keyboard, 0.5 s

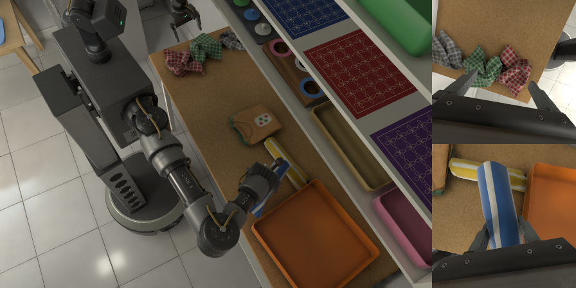R 241 1191 413, 35 91 21, 80 -17 -58, 58. L -100 1118 1115, 18 98 -10, -84 11 -54, 110. Base. Camera 2175, 2 90 44, 100 -2 0

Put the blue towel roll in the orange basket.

R> d54 s78 e10 x13
